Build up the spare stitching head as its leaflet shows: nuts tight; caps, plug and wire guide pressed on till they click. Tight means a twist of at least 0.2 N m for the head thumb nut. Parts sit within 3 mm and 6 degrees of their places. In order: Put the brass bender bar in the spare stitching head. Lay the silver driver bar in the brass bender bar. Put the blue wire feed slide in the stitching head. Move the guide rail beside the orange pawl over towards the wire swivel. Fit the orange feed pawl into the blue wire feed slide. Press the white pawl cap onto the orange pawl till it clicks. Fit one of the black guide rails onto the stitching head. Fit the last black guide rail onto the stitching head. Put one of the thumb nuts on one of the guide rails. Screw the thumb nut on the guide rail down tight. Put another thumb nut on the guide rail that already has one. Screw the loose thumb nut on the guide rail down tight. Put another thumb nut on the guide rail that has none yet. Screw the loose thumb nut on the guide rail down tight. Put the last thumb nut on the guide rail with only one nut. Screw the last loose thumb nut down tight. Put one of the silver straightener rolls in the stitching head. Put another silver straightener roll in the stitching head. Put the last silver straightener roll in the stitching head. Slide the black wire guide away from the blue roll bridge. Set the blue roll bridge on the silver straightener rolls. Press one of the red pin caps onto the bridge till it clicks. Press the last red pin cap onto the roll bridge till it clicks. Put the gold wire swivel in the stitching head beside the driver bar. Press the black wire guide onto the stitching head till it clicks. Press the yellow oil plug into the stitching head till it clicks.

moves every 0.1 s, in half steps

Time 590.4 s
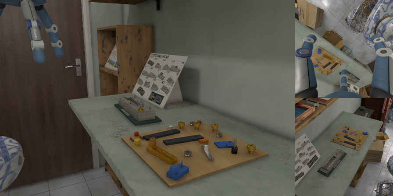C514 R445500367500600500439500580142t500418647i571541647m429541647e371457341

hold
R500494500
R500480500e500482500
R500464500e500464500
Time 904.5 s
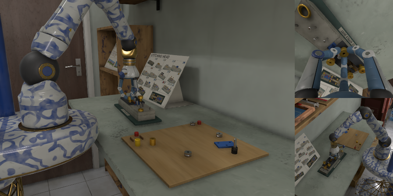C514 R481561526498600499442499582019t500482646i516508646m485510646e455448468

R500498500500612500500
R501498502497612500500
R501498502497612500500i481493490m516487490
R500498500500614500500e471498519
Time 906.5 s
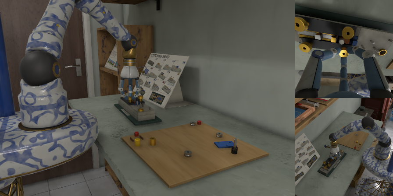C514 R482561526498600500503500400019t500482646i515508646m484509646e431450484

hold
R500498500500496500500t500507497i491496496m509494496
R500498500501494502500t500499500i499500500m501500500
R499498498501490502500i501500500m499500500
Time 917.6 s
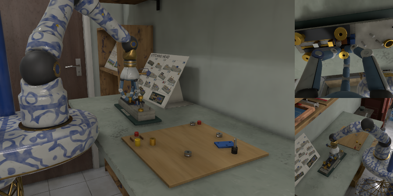C514 R482563526498600500475500403018t500483645i516501644m491515645e429452486

Rt501524486i465504480m518462475
R496498498498496501500
R496498498500480500500t501524485i464505480m517461474
R496498498500462500500t501519490i471503485m520470478
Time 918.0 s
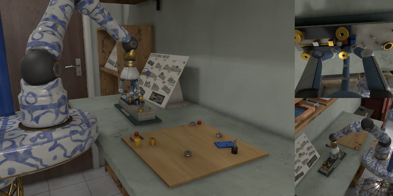C514 R482563526498600500484500401017t500483645i515502644m489514646e430452486

R496498498500454500500t500507497i491499496m507489495
R496498501500456500500t500499500i501498500m502502500
R494498499500470500500i502499500m502502500
R496498498500482500500t500499499i502499499m501502499
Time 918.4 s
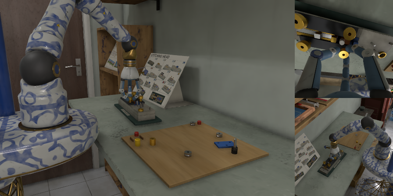C514 R482562526498600499510499401023t500480646i519503646m488516646e431451484

Rt500499499i501500499m500502499
R500500500t500496499i503503499m494502499
Rt500494501i503506501m492499501
Ri503509501m492497501
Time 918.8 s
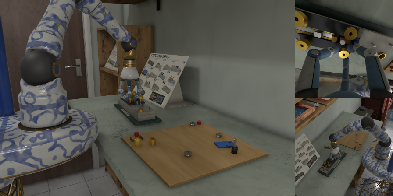C514 R482562526498600499512499401031t500475646i522507645m483516646e432451484

Rt500498501i501506501m494497501
Ri500504501m496498501
hold
Rm499499500
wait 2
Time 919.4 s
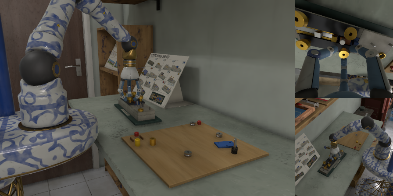C514 R482562526498600499512499401035t500474646i522512647m479513647e432451484

R502480499
R506458495t500501500i499500500
R527446480500504500500t500503499i495498498m504497498
R553450461500506500500t500501500i499500500m500499500
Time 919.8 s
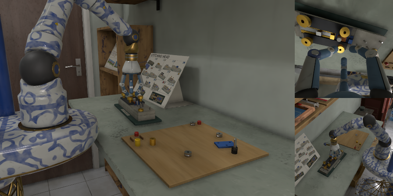C514 R486554523498600500510500401031t500476646i520512646m480512646e432448481

R575476447500508500500t500503499i496497498m504497498
R588504440500510500500t500500501i502501501m498501501
R592520440499512498500
R591524438499514498500
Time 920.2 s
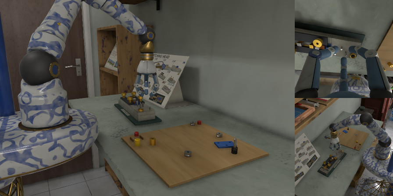C514 R504555511498600499503499400031t500476647i520512646m479512646e441449479

R590526436500514497500t500499500
R590526436500512497500
R589526439500512497500
R591526438500514497500
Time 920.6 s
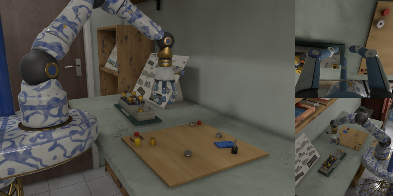C514 R523560497499600500493500400033t500475646i521512647m479512646e454454479

R591526438500514497500
R589524439500512497500
R583524444500510497500
R574524448500508497500
